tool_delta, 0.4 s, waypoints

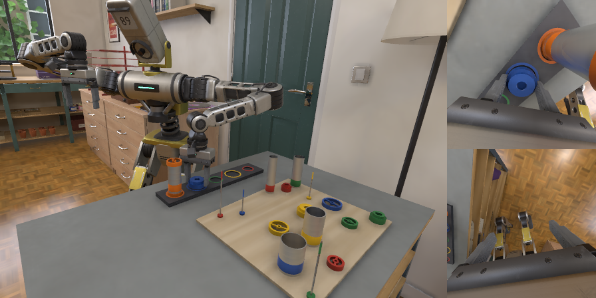R -507 163 923, 0 100 0, -95 0 30, 110. L -77 392 796, 0 100 1, -94 -1 34, 58. Base. Camera 427, 1 32 95, 100 -4 0

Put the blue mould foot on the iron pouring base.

L501500510500501500490 B500500500
